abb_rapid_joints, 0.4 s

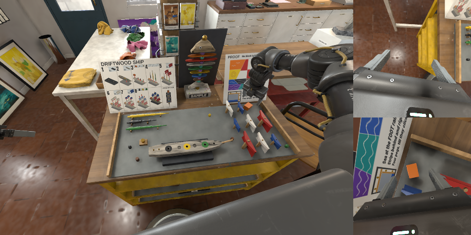R joints 94 47 -122 59 -63 -2 -8, 604 -601 892, 13 -30 -95, -92 -40 1, 84. L joints 115 71 -123 98 -50 3 -82, 569 497 1005, 47 -17 -87, -34 -94 0, 110. Torso joints 757. Base. Camera 125 -21 1449, 62 -16 -76, -26 -97 0
T_ROB_R: MoveAbsJ [94.2,46.6,-122.4,59.2,-63.2,-1.8,-8.0], vmax, fine, tool0;
T_ROB_R: g_MoveTo 83.8;
T_ROB_L: MoveAbsJ [114.8,71.1,-122.7,98.3,-49.9,2.7,-81.5], vmax, fine, tool0;
T_ROB_L: g_MoveTo 110.0;
Set_torso [757.0];
Set_base [0.0,0.0,0.0];

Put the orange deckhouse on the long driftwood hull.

T_ROB_R: MoveAbsJ [90.9,45.5,-122.9,54.6,-59.2,-1.1,-10.6], vmax, fine, tool0;
T_ROB_L: MoveAbsJ [114.8,71.1,-122.7,98.4,-49.9,2.7,-81.5], vmax, fine, tool0;
